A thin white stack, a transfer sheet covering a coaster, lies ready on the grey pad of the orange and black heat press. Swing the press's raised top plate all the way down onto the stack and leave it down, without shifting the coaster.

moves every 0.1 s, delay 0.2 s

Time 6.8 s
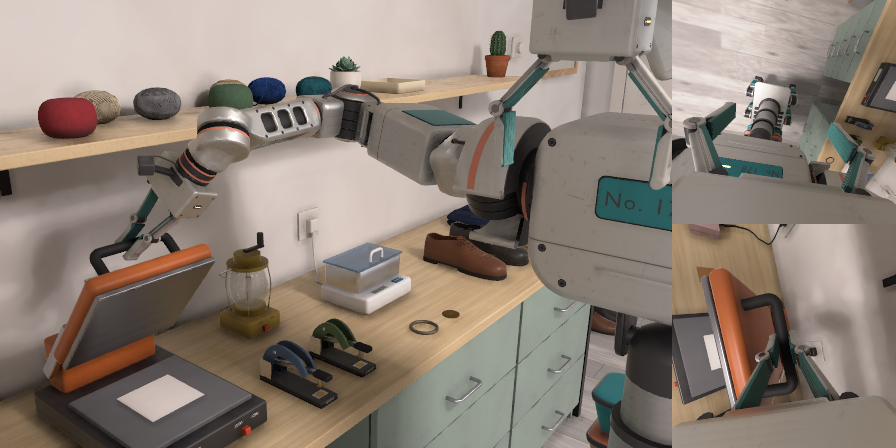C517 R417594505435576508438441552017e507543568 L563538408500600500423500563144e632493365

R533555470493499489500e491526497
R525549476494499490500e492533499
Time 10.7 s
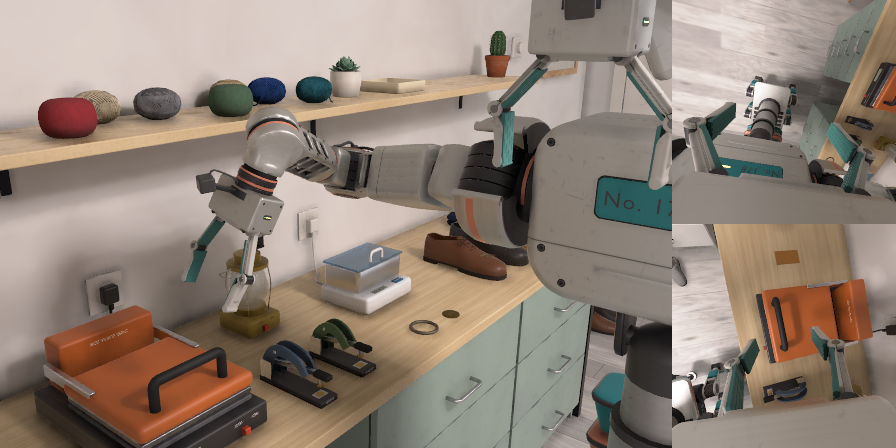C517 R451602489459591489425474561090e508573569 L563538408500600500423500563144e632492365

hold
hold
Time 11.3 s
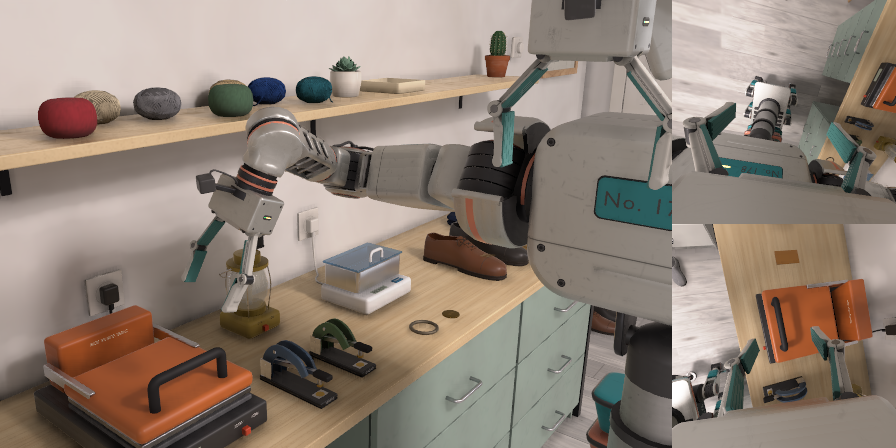C517 R451602489459591489425474561090e508573569 L563538408500600500423500563144e632492365

done
